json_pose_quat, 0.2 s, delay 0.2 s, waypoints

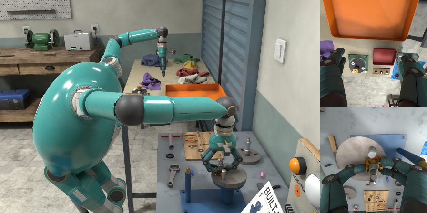R 543 -401 142, 0 -1 -100, -100 -3 0, 30, tips 0 -25 130, 12 22 131, -12 22 130. L 362 499 252, 1 0 -100, 0 -100 0, 126, tips 0 75 145, 12 -74 147, -12 -74 147. Base. Camera 344 -1220 726, 0 92 -38, 100 -1 -2
{"right": {"position": [0.543, -0.401, 0.142], "rotation": [0.004, 0.716, -0.698, 0.004], "gripper": 0.030, "thumb": [0.000, -0.025, 0.130], "index": [0.012, 0.022, 0.131], "middle": [-0.012, 0.022, 0.130]}, "left": {"position": [0.362, 0.499, 0.252], "rotation": [0.002, 1.000, 0.001, 0.004], "gripper": 0.126, "thumb": [0.000, 0.075, 0.145], "index": [0.012, -0.074, 0.147], "middle": [-0.012, -0.074, 0.147]}, "base": [0.000, 0.000, 0.000]}

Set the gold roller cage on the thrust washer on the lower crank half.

{"right": {"position": [0.544, -0.401, 0.132], "gripper": 0.014, "thumb": [0.000, -0.022, 0.128], "index": [0.012, 0.019, 0.129], "middle": [-0.012, 0.020, 0.130]}, "left": {"rotation": [0.001, 1.000, 0.001, 0.000]}}
